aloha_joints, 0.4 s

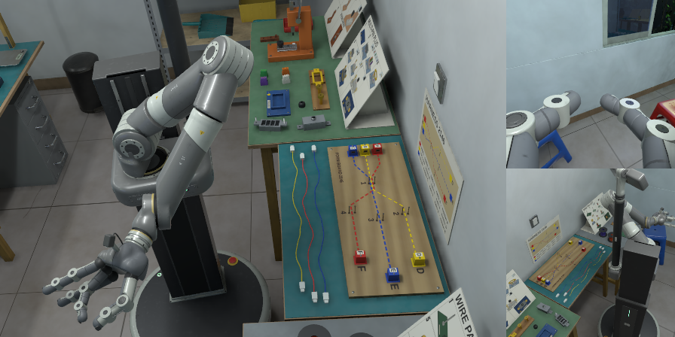R joints -76 49 -73 145 -156 45 -67, 592 -101 1189, 83 -54 -15, -56 -82 -11, 23, tips 0 -24 176, 30 125 157, 0 22 178, -30 125 157. Torso joints 853. Base. Camera 1234 257 2130, -73 3 -68, 14 98 -11
[-1.327, 0.850, -1.275, 2.536, -2.726, 0.794, -1.167, 0.15, 0.000, -0.024, 0.176, 0.030, 0.125, 0.157, 0.000, 0.022, 0.178, -0.030, 0.125, 0.157, 0.853, 0.000, 0.000, 0.000]

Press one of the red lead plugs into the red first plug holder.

[-1.329, 0.851, -1.275, 2.535, -2.719, 0.790, -1.169, 0.15, 0.000, -0.025, 0.176, 0.030, 0.125, 0.157, 0.000, 0.022, 0.178, -0.030, 0.125, 0.157, 0.853, 0.004, 0.000, 0.121]
